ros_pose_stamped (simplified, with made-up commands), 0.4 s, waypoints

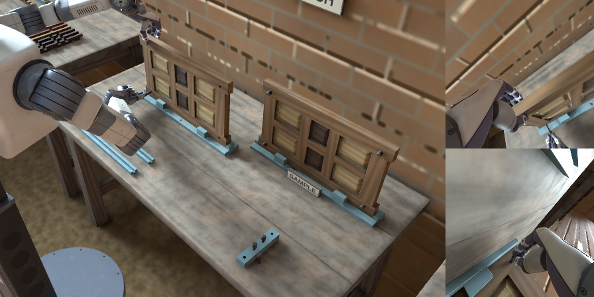R 644 89 48, 95 -21 -23, 10 90 -43, 0, tips 16 41 124, 24 53 126, 6 56 126, -10 41 62, -21 39 56. L 702 53 284, -3 -1 -100, -97 23 3, 21, tips 15 -27 124, 21 -63 125, 4 -64 126, -12 -64 122, -28 -62 109. Base. Camera -447 -1008 1098, 63 40 -66, 54 -84 1
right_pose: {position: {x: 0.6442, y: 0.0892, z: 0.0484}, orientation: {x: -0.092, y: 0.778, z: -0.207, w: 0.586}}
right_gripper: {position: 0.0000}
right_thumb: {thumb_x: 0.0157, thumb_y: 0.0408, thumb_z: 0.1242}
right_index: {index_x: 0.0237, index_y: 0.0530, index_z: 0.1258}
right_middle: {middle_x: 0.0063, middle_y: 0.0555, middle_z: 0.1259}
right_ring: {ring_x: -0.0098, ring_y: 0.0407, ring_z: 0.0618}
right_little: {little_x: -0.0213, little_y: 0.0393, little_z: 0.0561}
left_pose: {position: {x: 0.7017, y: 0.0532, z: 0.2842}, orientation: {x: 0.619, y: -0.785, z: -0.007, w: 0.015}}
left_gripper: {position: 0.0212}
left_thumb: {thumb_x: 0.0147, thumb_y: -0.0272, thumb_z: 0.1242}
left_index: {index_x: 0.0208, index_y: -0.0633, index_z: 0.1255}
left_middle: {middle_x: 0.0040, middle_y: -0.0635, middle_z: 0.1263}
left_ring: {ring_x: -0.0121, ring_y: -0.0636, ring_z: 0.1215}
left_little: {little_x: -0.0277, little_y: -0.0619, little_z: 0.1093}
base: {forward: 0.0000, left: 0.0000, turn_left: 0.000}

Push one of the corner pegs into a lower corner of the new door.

right_pose: {position: {x: 0.6622, y: 0.0814, z: 0.0484}, orientation: {x: -0.091, y: 0.777, z: -0.210, w: 0.586}}
right_thumb: {thumb_x: 0.0156, thumb_y: 0.0473, thumb_z: 0.1223}
right_index: {index_x: 0.0226, index_y: 0.0490, index_z: 0.1245}
right_middle: {middle_x: 0.0060, middle_y: 0.0504, middle_z: 0.1236}
right_ring: {ring_x: -0.0098, ring_y: 0.0417, ring_z: 0.0602}
right_little: {little_x: -0.0213, little_y: 0.0397, little_z: 0.0548}
left_pose: {position: {x: 0.7035, y: 0.0529, z: 0.2821}, orientation: {x: 0.620, y: -0.784, z: -0.008, w: 0.016}}
left_gripper: {position: 0.0059}
left_thumb: {thumb_x: 0.0147, thumb_y: -0.0432, thumb_z: 0.1201}
left_index: {index_x: 0.0206, index_y: -0.0578, index_z: 0.1241}
left_middle: {middle_x: 0.0041, middle_y: -0.0604, middle_z: 0.1259}
left_ring: {ring_x: -0.0119, ring_y: -0.0622, ring_z: 0.1212}
left_little: {little_x: -0.0281, little_y: -0.0596, little_z: 0.1088}
